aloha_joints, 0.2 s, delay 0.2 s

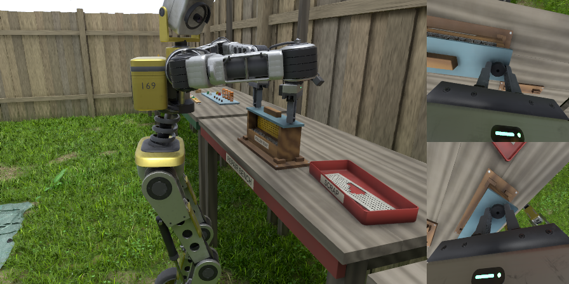R joints 97 32 -91 107 97 -91 -73, 406 -93 157, 0 0 -100, -53 -85 0, 28. L joints 106 53 -100 123 -81 87 74, 359 185 157, 0 0 -100, -9 100 0, 29. Torso joints 437. Base. Camera 16 -1108 404, 11 95 -30, 99 -12 0
[1.846, 0.925, -1.750, 2.152, -1.408, 1.514, 1.300, 0.26, 1.693, 0.566, -1.593, 1.864, 1.685, -1.582, -1.281, 0.25, 0.437, 0.000, 0.000, 0.000]

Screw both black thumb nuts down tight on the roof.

[1.811, 0.926, -1.710, 2.149, -1.418, 1.537, 0.313, 0.00, 1.725, 0.566, -1.631, 1.866, 1.704, -1.552, -0.291, 0.00, 0.437, 0.000, 0.000, 0.000]
